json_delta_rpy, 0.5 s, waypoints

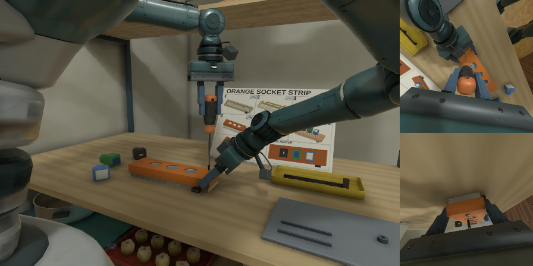R 467 -118 30, 14 67 -73, -98 20 0, 78. L 468 -113 214, -1 -1 -100, -50 87 0, 33. Base. Camera -140 -244 281, 95 25 -20, 25 -97 1

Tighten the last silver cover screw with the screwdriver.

{"right": {"position": {"x": 0.1, "y": -0.1, "z": -0.3}, "rotation": {"roll": -0.2, "pitch": 0.1, "yaw": -0.1}, "grip": 0.62}, "left": {"position": {"x": -0.8, "y": -0.6, "z": -9.8}, "rotation": {"roll": 0.0, "pitch": -0.1, "yaw": 28.9}, "grip": 0.00}, "base": {"forward": -0.2, "left": -0.1, "turn_left": 0.0}}
